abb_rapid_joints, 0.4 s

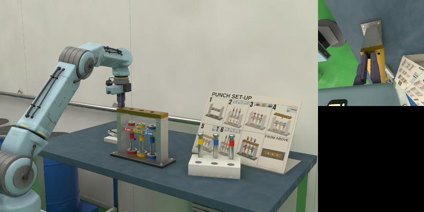R joints -2 38 16 61 -41 99 75, 654 105 227, 0 0 -100, 100 2 0, 8. Torso joints 377. Base. Camera -463 -901 497, 80 58 -18, 59 -81 0
MoveAbsJ [-2.0,38.1,16.3,60.8,-40.6,99.0,74.8], vmax, fine, tool0;
g_MoveTo 8.3;
Set_torso [376.5];
Set_base [0.0,0.0,0.0];

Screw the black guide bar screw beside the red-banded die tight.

MoveAbsJ [-7.3,37.2,4.8,61.4,-32.9,98.0,120.8], vmax, fine, tool0;
g_MoveTo 0.4;
